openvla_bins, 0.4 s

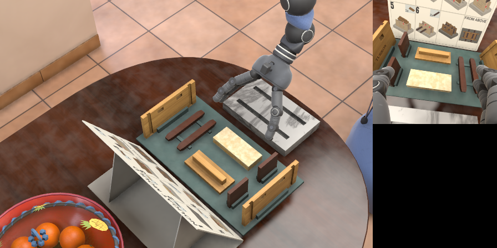R 160 -27 1685, -52 82 25, -72 -57 39, 152, tips 0 -90 177, 15 89 178, -15 89 178. Camera 1469, -5 -61 -79

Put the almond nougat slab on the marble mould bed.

128 133 132 128 128 128 254 128 128 128 128 128 128 128 128 128
